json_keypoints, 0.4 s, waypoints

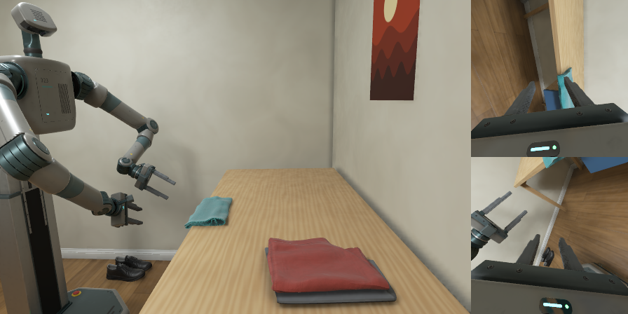R 427 19 797, 13 84 -52, 21 -54 -82, 50. L 491 240 848, 86 2 -50, 50 1 86, 76. Base. Camera 1037 -1160 1276, -14 97 -18, 99 13 -4
{"right": {"points": [412.1, -82.0, 859.8, 419.8, 38.0, 825.5, 434.6, 0.2, 768.4]}, "left": {"points": [387.6, 237.4, 908.6, 515.6, 240.1, 889.9, 467.2, 239.0, 806.6]}, "base": [0.0, 0.0, 0.000]}

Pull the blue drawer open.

{"right": {"points": [436.2, -83.5, 837.5, 508.4, 18.1, 828.1, 499.2, -5.6, 762.8]}, "left": {"points": [387.7, 237.2, 908.9, 515.6, 239.9, 890.3, 467.3, 238.9, 806.9]}, "base": [-0.1, 0.0, 0.000]}
